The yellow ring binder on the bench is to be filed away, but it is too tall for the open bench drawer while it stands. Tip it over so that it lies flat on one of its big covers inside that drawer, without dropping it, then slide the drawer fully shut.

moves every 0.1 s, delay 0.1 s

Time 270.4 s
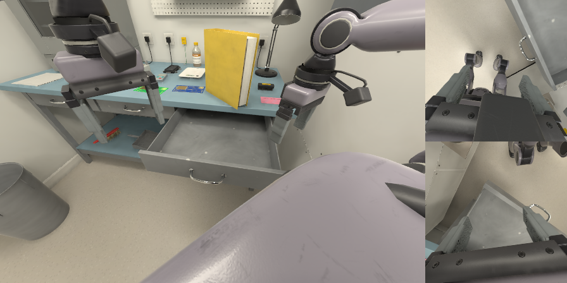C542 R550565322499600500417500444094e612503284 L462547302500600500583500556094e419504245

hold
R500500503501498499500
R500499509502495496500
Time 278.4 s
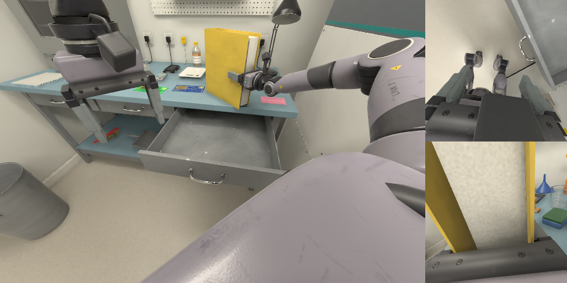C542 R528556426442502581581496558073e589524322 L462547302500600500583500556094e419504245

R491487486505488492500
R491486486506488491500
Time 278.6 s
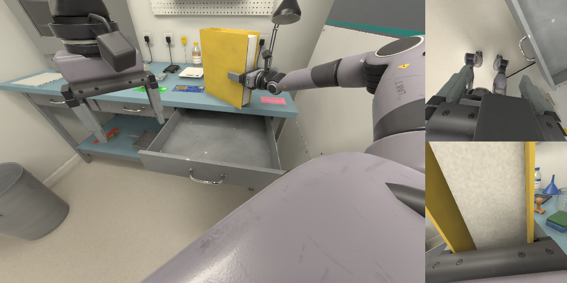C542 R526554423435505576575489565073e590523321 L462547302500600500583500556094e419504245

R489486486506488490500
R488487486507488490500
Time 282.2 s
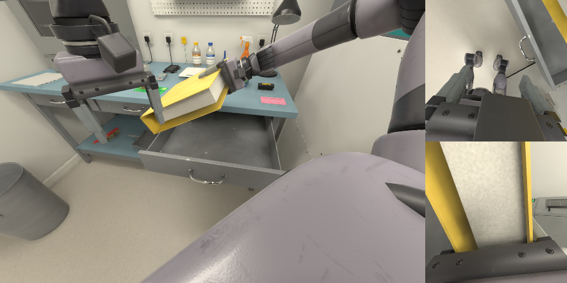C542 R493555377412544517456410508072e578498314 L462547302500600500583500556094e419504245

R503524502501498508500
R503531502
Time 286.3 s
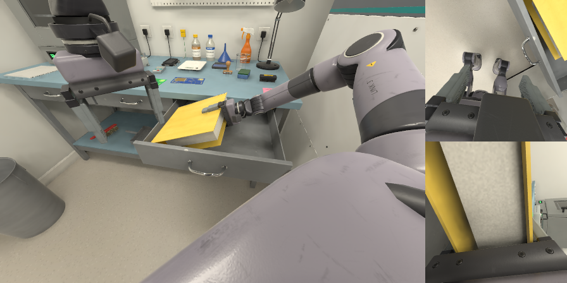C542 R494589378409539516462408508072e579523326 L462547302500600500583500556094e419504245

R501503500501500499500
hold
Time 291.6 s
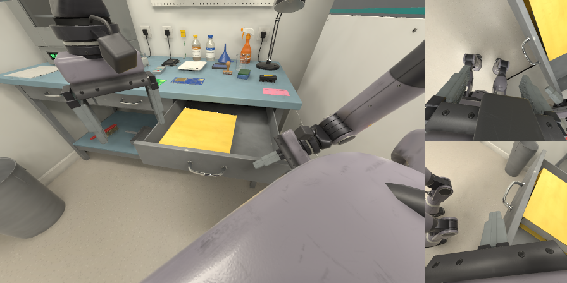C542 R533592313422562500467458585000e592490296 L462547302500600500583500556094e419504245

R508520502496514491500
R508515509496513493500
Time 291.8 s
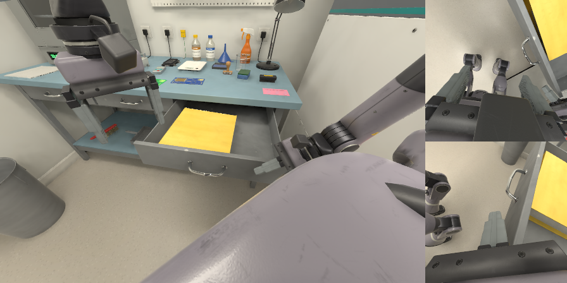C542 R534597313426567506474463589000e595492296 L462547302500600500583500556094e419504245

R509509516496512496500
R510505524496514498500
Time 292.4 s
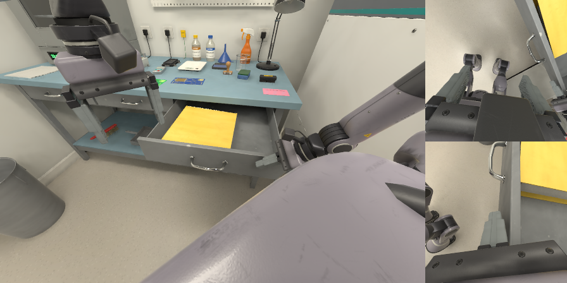C542 R540600328434571524504472596000e598495296 L462547302500600500583500556094e419504245

R513502539498519502500
R513502539498519502500
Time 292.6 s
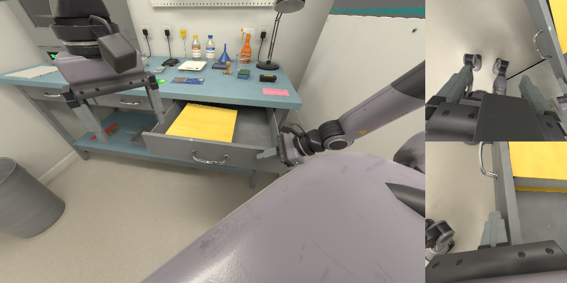C542 R543600336436570532518474595000e601498296 L462547302500600500583500556094e419504245

R515502540498520502500
R514502540499520503500
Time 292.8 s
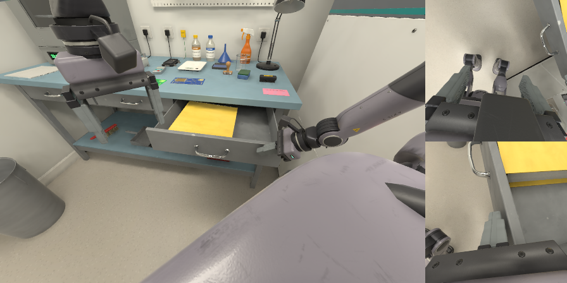C542 R545601344440570539532476592000e604501296 L462547302500600500583500556094e419504245

R514502540499519503500e506513505
R515502540499520504500
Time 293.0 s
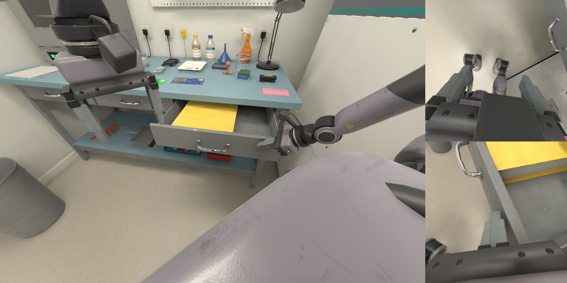C542 R547601352444569547546478586000e605504297 L462547302500600500583500556094e419504245

R514502539499520504500
R513502537499519504500
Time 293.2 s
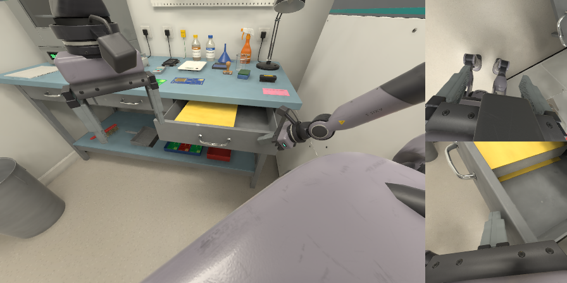C542 R550601360450568554558481579000e603504300 L462547302500600500583500556094e419504245

R514502537500519505500
R514502537501520506500
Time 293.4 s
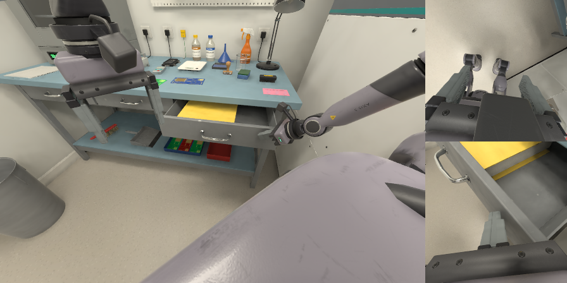C542 R552601367455567560569483570000e600505304 L462547302500600500583500556094e419504245

R514501537502520506500
R513501536502519506500
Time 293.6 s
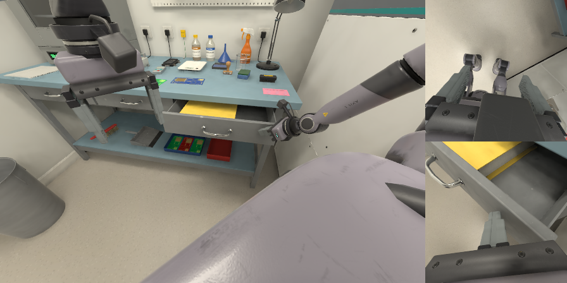C542 R554602373460565565577486562000e598505306 L462547302500600500583500556094e419504245

R513501536503518506500
R513501535504518507500
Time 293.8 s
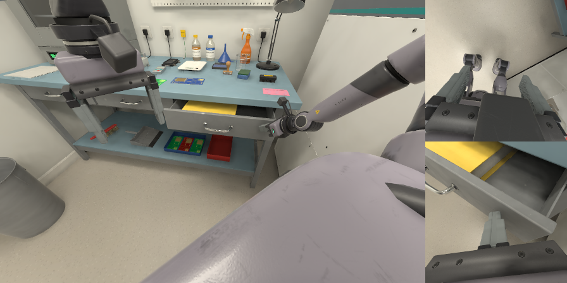C542 R557602382468562572587489548000e594507311 L462547302500600500583500556094e419504245

R514500535505519507500e486510516
R513500535506519507500
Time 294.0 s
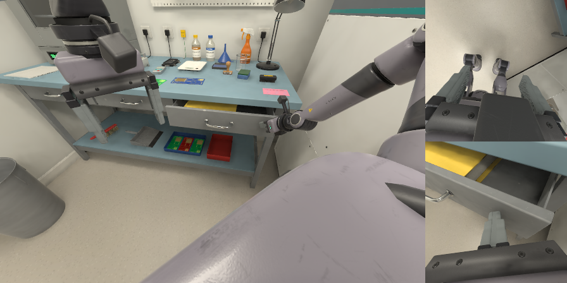C542 R559602389475558578593493536000e591509314 L462547302500600500583500556094e419504245

R513500535507518507500
R513501534507517507500
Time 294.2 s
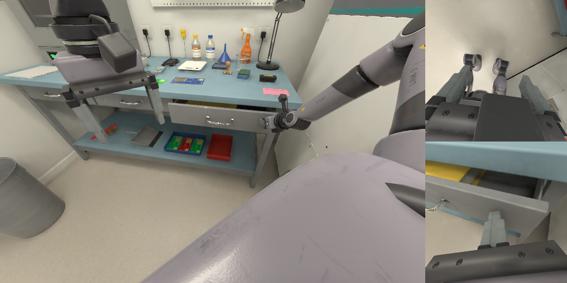C542 R561602396483553583597496523000e589512318 L462547302500600500583500556094e419504245

R513501533507517507500
R512501531507516506500
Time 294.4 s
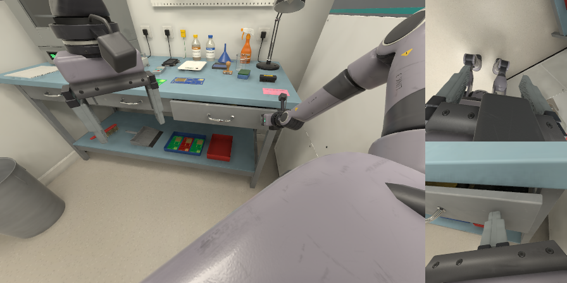C542 R564602403490548587599501510000e586516321 L462547302500600500583500556094e419504245

R512500528507514505500
R510500522506512504500
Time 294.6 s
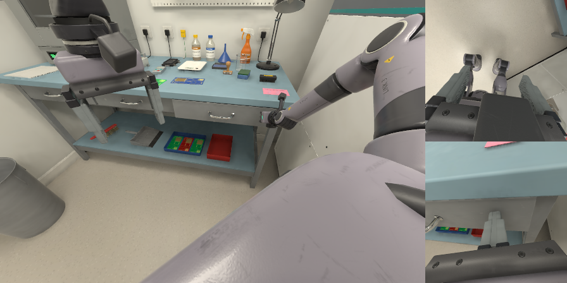C542 R566602409499544590600505499000e583519323 L462547302500600500583500556094e419504245

R507500516505508503500
R503500509503504502500
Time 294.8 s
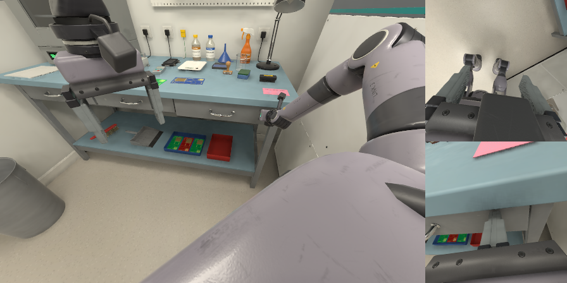C542 R567602413505540592599508491000e581521325 L462547302500600500583500556094e419504245

hold
hold
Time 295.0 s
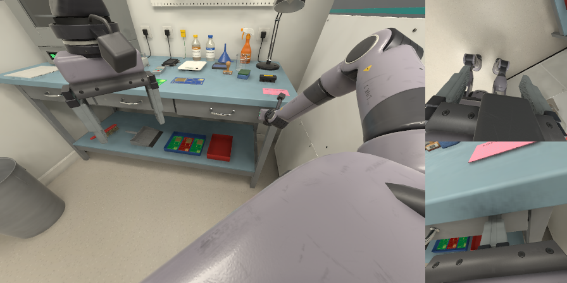C542 R568602414506538592599509489000e581522325 L462547302500600500583500556094e419504245

hold
R501500502
R502501504
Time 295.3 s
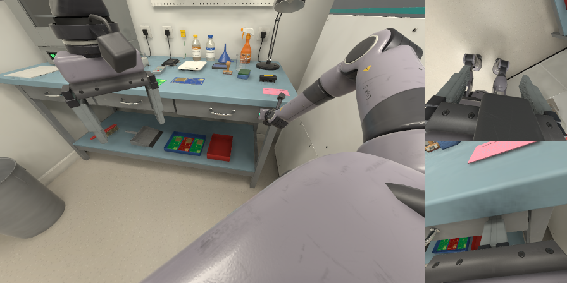C542 R568602415506539592599509490000e581522325 L462547302500600500583500556094e419504245

R502501507
R503501508
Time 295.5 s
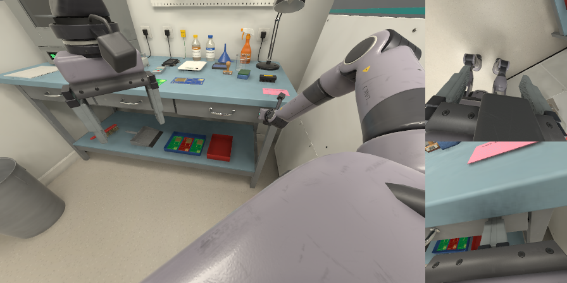C542 R568602416506538592599509489000e580523326 L462547302500600500583500556094e419504245

R502500507
R501499505
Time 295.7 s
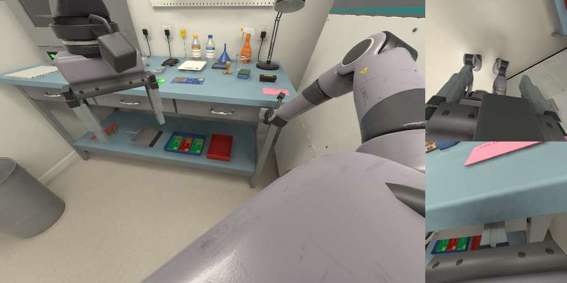C542 R569602417506538592599509489000e580523326 L462547302500600500583500556094e419504245

R500500505
R501501506
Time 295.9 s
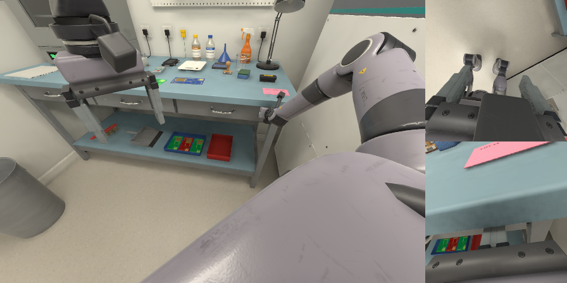C542 R569602418506538592599509489000e580524326 L462547302500600500583500556094e419504245

R501500506
R502500507
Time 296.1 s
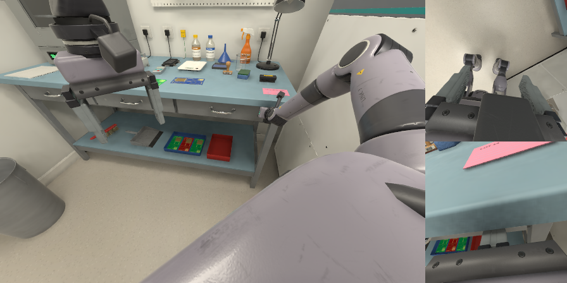C542 R569602419506539592599509490000e579524327 L462547302500600500583500556094e419504245

R502500510
R500502501500500500500
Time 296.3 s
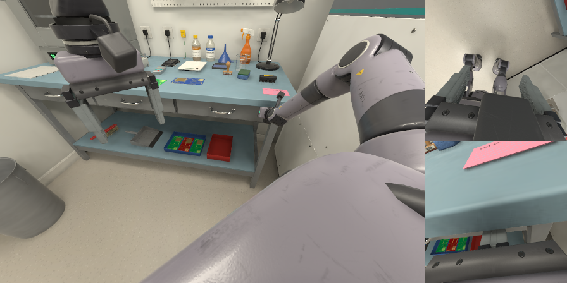C542 R569602419506539592599509490000e579524327 L462547302500600501583500556094e419504246

R500501501
hold
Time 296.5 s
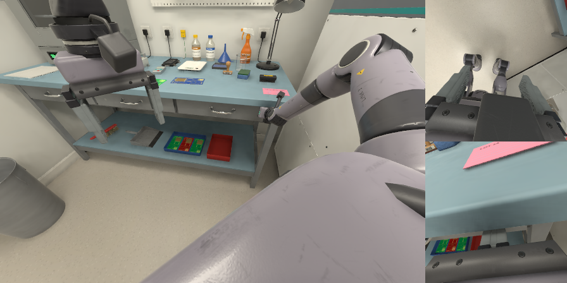C542 R569602418506539592599509489000e579524326 L462547302500600500583500556094e419504245

hold
R500499501
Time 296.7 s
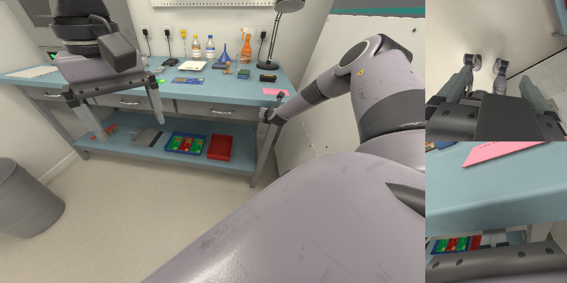C542 R569602419506539592599509489000e579524326 L462547302500600500583500556094e419504245

hold
R500499501501500500540
R498498494501500500540
R496497484501500500540
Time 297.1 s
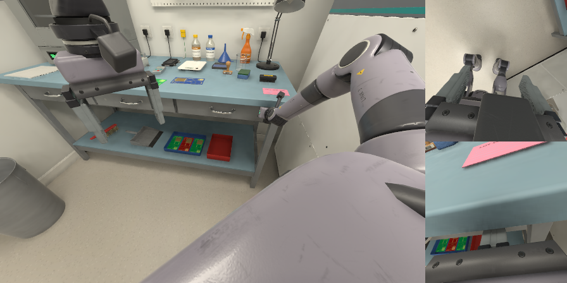C542 R569602418506538592599509489000e580523326 L462547302500600500583500556094e419504245

R493498471500500500540
R491497462500500500540
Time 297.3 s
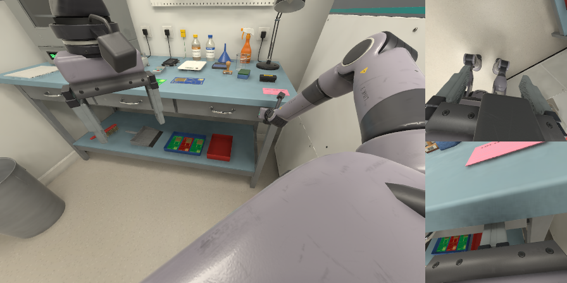C542 R568601414506538592599509489003e582521324 L462547302500600500583500556094e419504245

R490496460500500500540
R490495461500500499540
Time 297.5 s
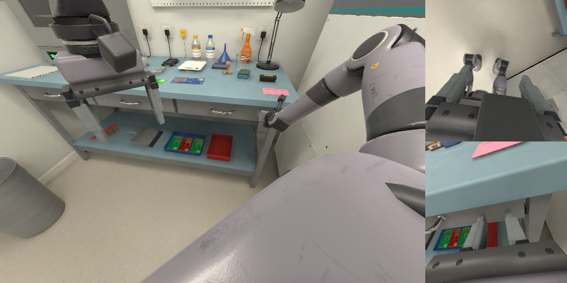C542 R566601405506538592599509489054e584518322 L462547302500600500583500556094e419504245

R492495468500500500535e503489494
R494495476
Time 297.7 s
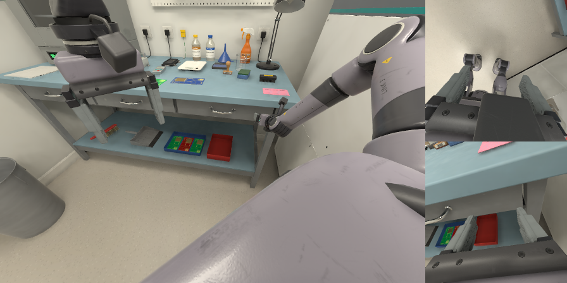C542 R563600397507538592599509489092e585516321 L462547302500600500583500556094e419504245

R497497486
hold
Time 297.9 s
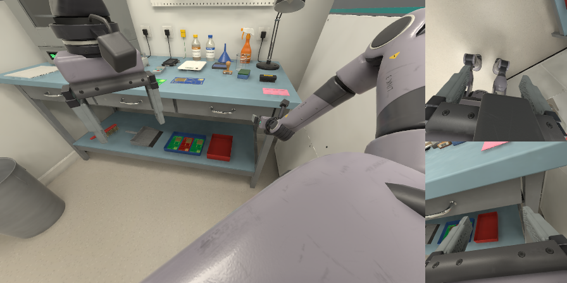C542 R562599393506538592599509489093e586514320 L462547302500600500583500556094e419504245

hold
hold
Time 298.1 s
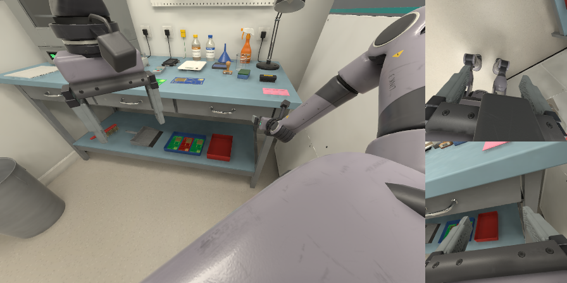C542 R562599392506538592599509489093e586514320 L462547302500600500583500556094e419504245

hold
hold
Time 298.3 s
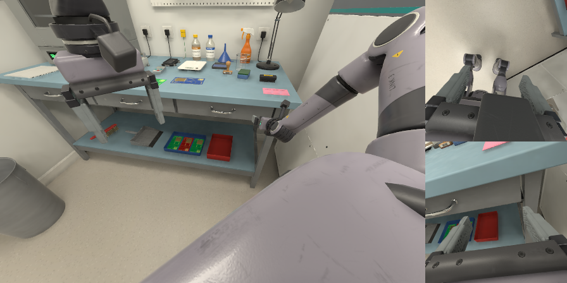C542 R562599392506538592599509489093e586514320 L462547302500600500583500556094e419504245

hold
hold
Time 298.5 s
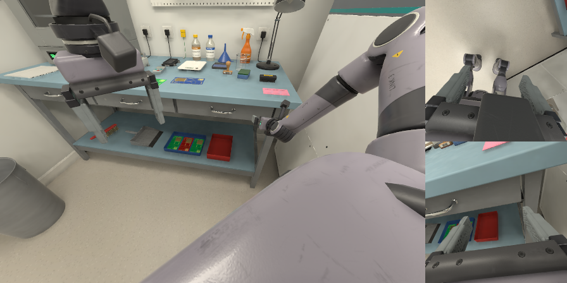C542 R562599392506538592599509489093e586514320 L462547302500600500583500556094e419504245

hold
hold
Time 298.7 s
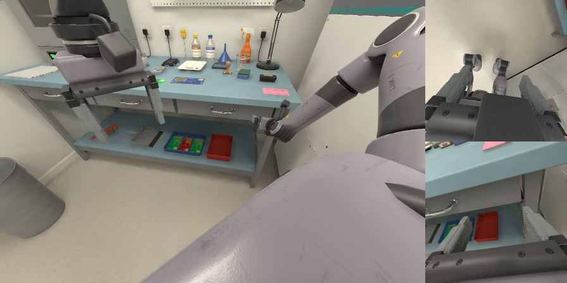C542 R562599392506538592599509489093e586514320 L462547302500600500583500556094e419504245

hold
hold
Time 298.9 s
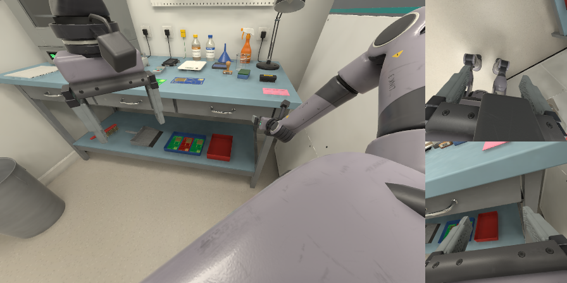C542 R562599392506538592599509489093e586514320 L462547302500600500583500556094e419504245

done
